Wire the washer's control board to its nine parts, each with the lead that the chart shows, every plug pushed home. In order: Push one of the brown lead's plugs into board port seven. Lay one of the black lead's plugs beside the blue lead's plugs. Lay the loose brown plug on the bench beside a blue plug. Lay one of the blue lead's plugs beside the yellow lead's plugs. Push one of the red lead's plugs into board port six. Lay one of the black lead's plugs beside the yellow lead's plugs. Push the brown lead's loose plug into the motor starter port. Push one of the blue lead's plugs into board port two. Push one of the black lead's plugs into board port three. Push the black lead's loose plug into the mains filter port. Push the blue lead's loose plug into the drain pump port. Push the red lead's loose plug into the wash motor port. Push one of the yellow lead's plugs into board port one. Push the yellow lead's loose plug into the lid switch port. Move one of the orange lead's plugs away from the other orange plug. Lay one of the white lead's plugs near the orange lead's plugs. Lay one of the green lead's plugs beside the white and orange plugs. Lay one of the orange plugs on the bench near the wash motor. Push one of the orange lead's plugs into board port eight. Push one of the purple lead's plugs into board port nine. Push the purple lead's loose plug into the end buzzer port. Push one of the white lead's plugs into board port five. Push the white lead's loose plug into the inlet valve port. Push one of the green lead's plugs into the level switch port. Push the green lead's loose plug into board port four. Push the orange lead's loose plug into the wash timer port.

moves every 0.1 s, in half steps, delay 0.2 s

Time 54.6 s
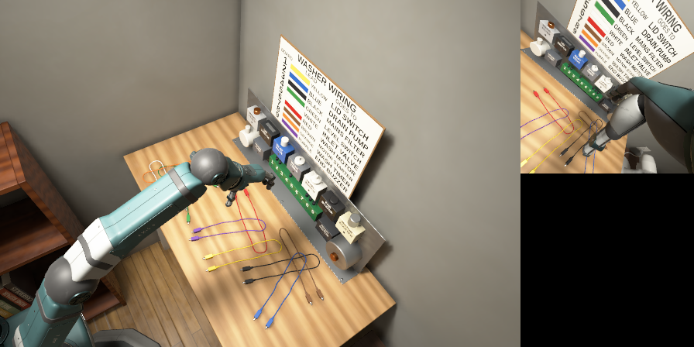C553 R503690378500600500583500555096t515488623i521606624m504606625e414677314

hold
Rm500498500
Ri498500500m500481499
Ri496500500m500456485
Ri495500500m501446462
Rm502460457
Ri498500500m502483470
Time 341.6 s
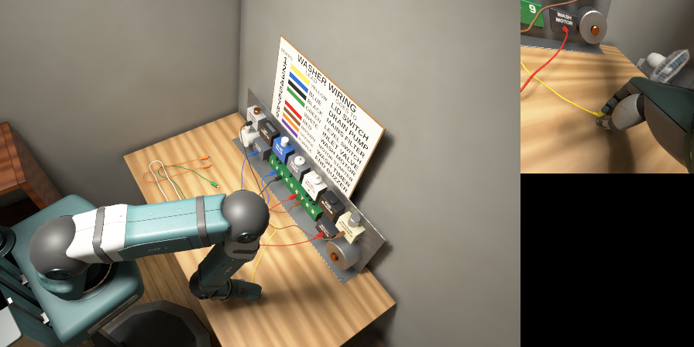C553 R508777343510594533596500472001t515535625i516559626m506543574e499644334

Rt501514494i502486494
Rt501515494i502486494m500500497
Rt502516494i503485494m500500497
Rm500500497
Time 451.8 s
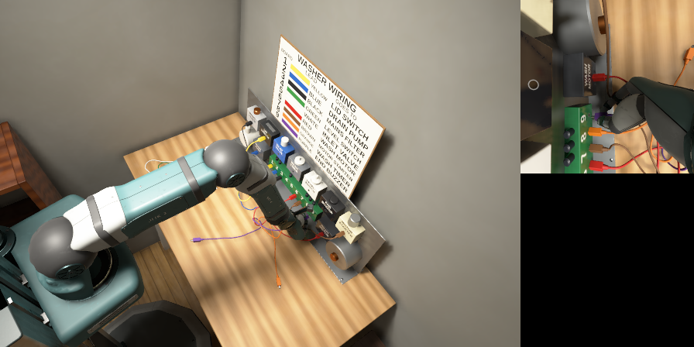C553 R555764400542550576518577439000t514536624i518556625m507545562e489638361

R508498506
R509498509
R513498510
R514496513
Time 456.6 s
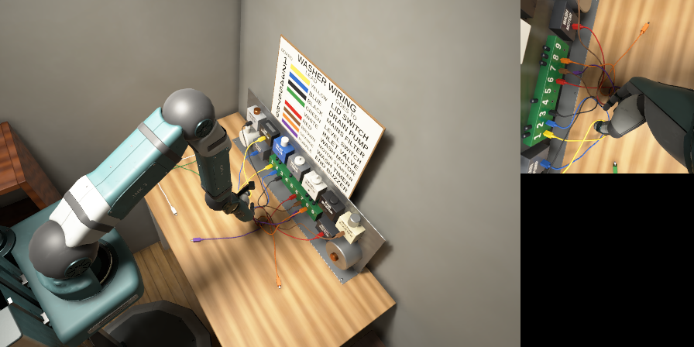C553 R506751411522550584533577445015t515526624i515567625m506544574e472617373

R495498497496490494500
R487494494493476488500
R482490491487464481500
R476488489483454474500
R472488489482448472500
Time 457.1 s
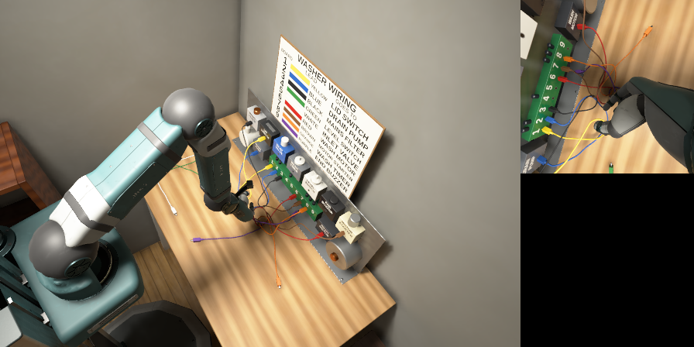C553 R504750410515552584543573447015t515526624i515567625m506544574e471616372

R471488491480446471500
R471486491479446470500
R468486492480446468500
R468486492480446468500
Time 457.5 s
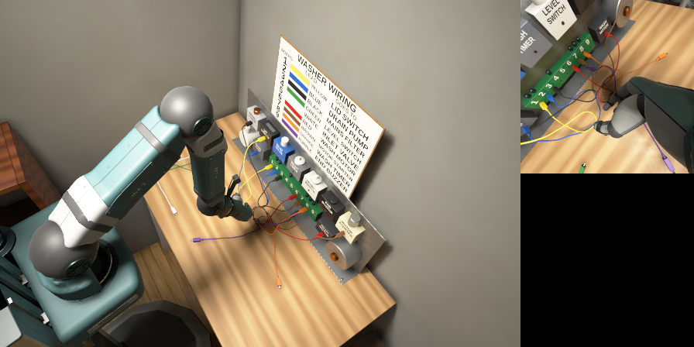C553 R499748408499561579571557457015t515526624i515567625m506544574e471614372

R468486494478448467500
R468486494478448467500
R469486494478448467500
R468488494478448467500
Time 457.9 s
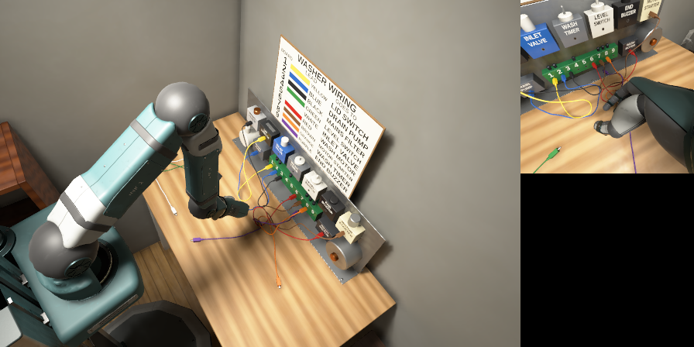C553 R492746405485576563595529487015t515526624i515567625m506544574e468611371

R467490495478448467500
R467490495478450467500
R467492495478450467500
R465494495479450466500
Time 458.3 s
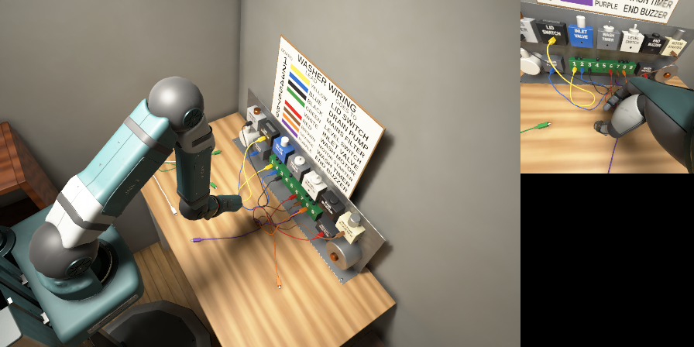C553 R485744403486589543598506521015t515526624i515567625m506544574e466608372

R465496495477448465500
R465498495477450465500
R465500495479450466500
R468500498479450464500
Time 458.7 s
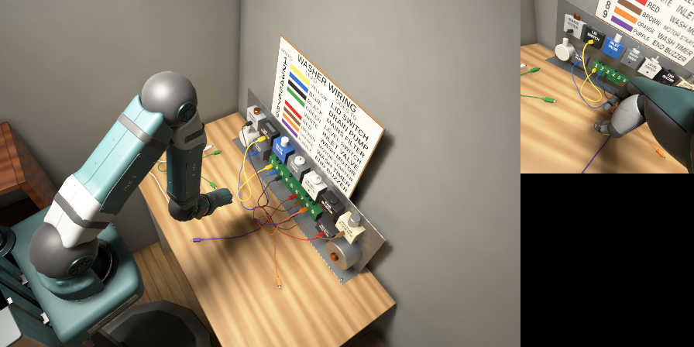C553 R480743400495596526586491551015t515526624i515567625m506544574e463608373

R471500502480450462500
R474500508480450462500
R479502512480452462500
R481502513480452462500
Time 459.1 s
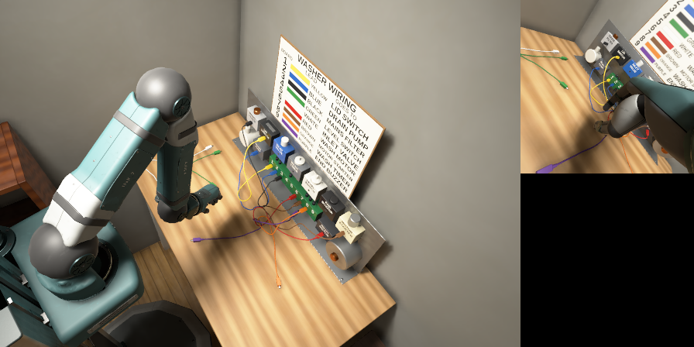C553 R474743399515598512558481580015t515526624i515567625m506544574e460609377

R479502512481452460500
R474502508481452460500
R471506502482452458500
R467512495484454459500
